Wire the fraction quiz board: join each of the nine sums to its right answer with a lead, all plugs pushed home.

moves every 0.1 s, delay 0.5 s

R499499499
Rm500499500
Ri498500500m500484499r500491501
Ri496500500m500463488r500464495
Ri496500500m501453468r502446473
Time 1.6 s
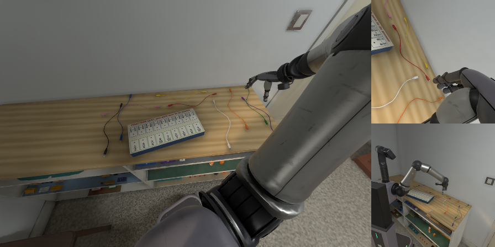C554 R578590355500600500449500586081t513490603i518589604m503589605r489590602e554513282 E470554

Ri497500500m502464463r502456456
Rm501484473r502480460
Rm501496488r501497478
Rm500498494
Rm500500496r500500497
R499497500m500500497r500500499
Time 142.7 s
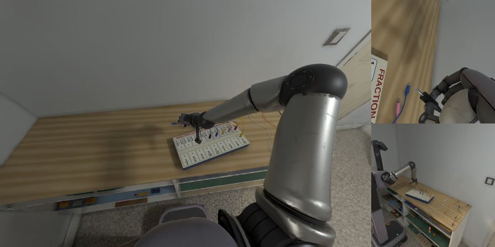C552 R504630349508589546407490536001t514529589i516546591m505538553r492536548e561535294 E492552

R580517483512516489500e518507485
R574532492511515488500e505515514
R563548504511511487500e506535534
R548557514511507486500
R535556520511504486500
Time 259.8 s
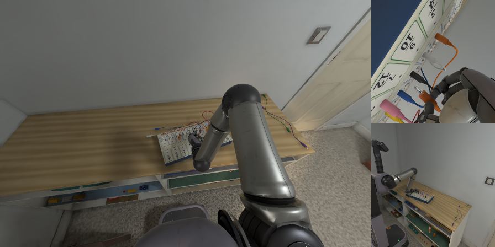C552 R520645340551538577417500555001t515529590i516547592m505538553r492536547e536555307 E492552

R497510495507500495500
R497510497506500496500
R499509498504500497500
R499507499
R500505499
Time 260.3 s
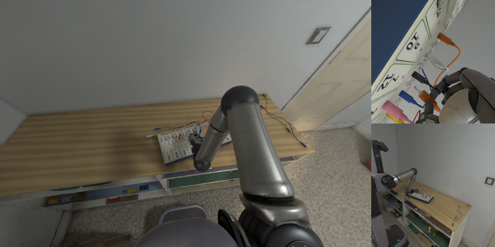C552 R520646340551536578417500555001t515529590i516547592m505538553r492536547e536557308 E492552

R500504499
R499503498
R498502496
hold
R498501497
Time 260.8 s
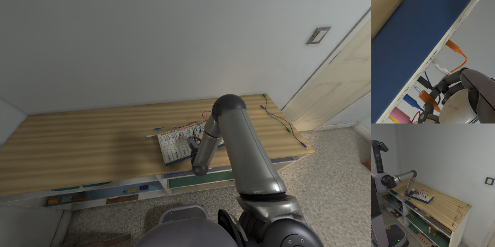C552 R519650339553528580417500555001t515529590i516547592m505538553r492536547e532564309 E492552

hold
hold
hold
R499501498499500501500
R498501496497500502500
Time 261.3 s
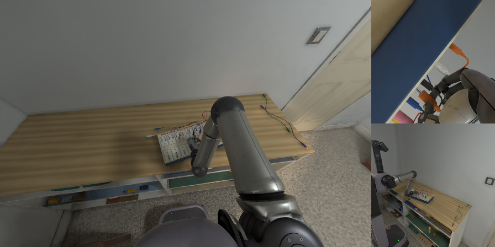C552 R519651339553528580417500555001t515529590i516547592m505538553r492536547e531566309 E492552

R498502496496500502500
R499503496496500502500
R500505497496500502500
R500506497496500503500
R500507498
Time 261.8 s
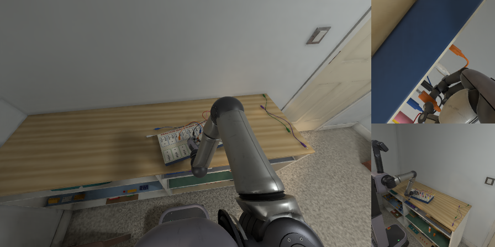C552 R519651339553528580417500555001t515529590i516547592m505538553r492536547e531566309 E492552

R500508498
R501508498
R501508498
hold
hold
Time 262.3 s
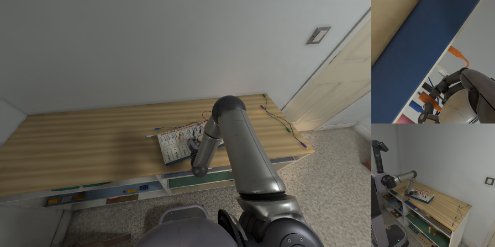C552 R519653338552534579417500555001t515529590i516547592m505538553r492536547e532565309 E492552

hold
R500502499t502508497i501491495
R499499498t501500500i500499500
R496496493t500498500i500501500
R491494486t500497500i500502500
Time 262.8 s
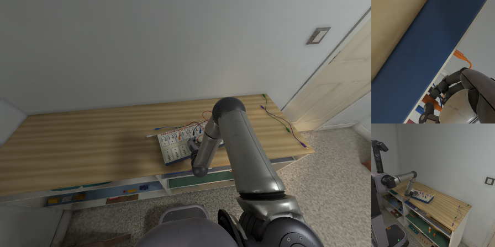C552 R519654338552535578417499555001t514529590i516547592m505538553r492536547e533567309 E492552

R488490481t500496500i500503499
R486487480t499493501i499509500m500499502r500499502
R488482484t500495501i499508500m500500505r500499504e497491498
R490476490499501501500t500497500m500500505r500499505e505480498
R490463496494503504500m500500505r500499505
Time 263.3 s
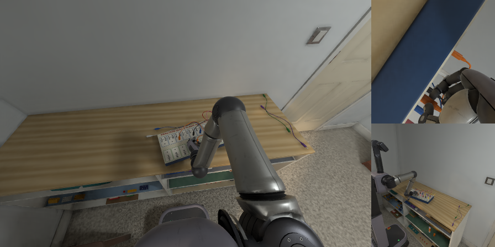C552 R518654336552536578417500555003t514528590i515549592m505538553r492536547e532566309 E492552

R488452501487505509500m500499504r500499504
R483443510479507515500m500499504r500499503
R479440520474509520500r500499502e559430466
R475443531471510524500e559446464
R473448539471510526500e548464469
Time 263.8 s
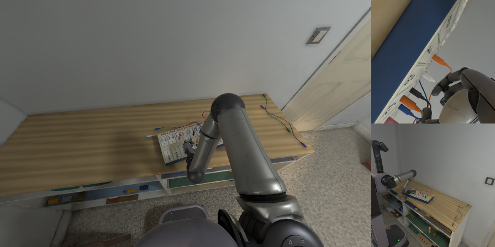C552 R513647330552537577417500556013t514521590i514557592m505537558r492535551e530563308 E492552

R473454542474509525500e531478477
R475459541478508523500
R479467534484506518500
R484475525489504513500
R490485514
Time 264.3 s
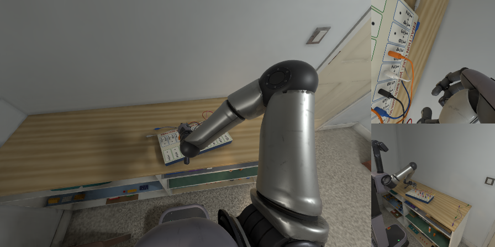C552 R506626337548570553425501566013t514521590i514558592m505536562r492534555e548537299 E492552

R495493506498500504500
hold
R499499500
hold
hold
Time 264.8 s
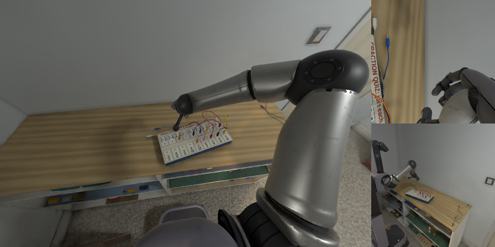C552 R497612351529592527432501573013t514521590i514558592m505536562r492534555e556530292 E492552

B504500500
B513498500
B521497499
B521497499
hold
hold
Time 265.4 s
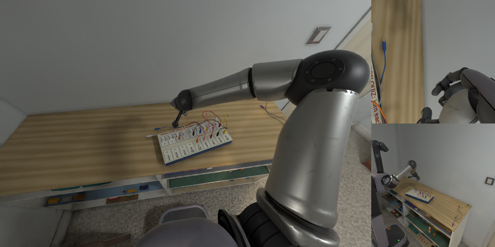C552 R496611352527593526431500573013t514521590i514558592m505536562r492534555e556530292 E492552

hold
hold
hold
hold
hold
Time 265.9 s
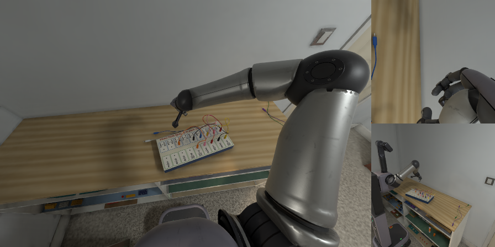C552 R496612351527593525431500573013t514521590i514558592m505536562r492534555e556530290 E492552

hold
hold
hold
hold
R491505501499502502500
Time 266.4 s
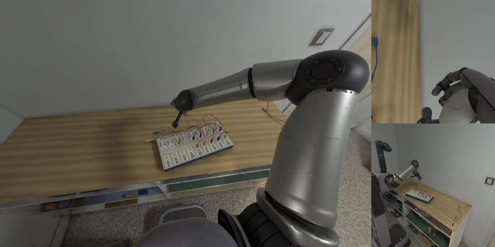C552 R496611352527593526431500573013t514521590i514558592m505536562r492534555e556530292 E492552

R482512503497504504500
R468522506495507507500
R458532509493511509500
R449541511493514511500
R446547512492517512500
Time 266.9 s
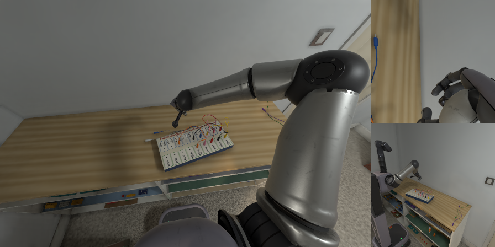C552 R496611352527593526431500573013t514521590i514558592m505536562r492534555e556530292 E492552

R446553511493519513500
R450557510493521513500
R457558508494522513500
R464555507495522512500
R474546505497517509500
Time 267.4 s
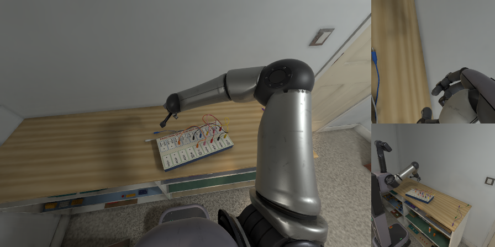C552 R483621355520597516441499580013t514521590i514558592m505536562r492534555e544538300 E492552

R482534503499512506500
R490520501
R495509500
hold
R500500500500500500500
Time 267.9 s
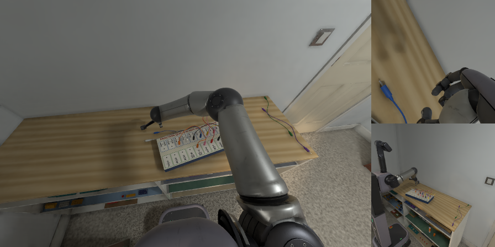C552 R463644359505600502467500594013t514521590i514558592m505536562r492534555e525559306 E492552

hold
hold
hold
R497508499
R495517498
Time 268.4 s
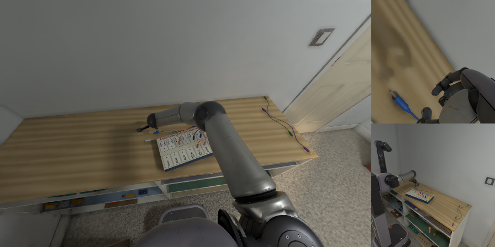C552 R458654360500600500477500597013t514521590i514558592m505536562r492534555e519568306 E492552

R493528498500501500500
R493534498
R495532498
R497525498
R499514499
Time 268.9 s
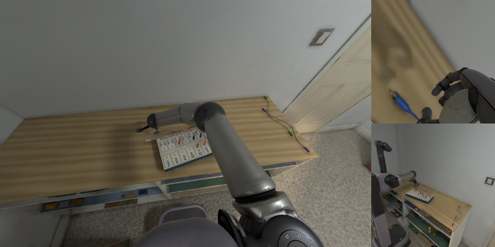C552 R457655360500600500477500597013t514521590i514558592m505536562r492534555e519569306 E492552

hold
hold
R500500499
hold
hold
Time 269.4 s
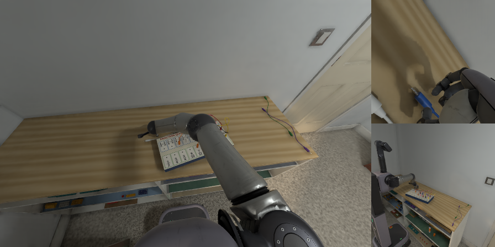C552 R455667359500600499478500598013t514521590i514558592m505536562r492534555e514580305 E492552

hold
hold
R501499499
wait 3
R500501499
R500503499t501504501i501495500
hold
R500502499t501504500i501495500
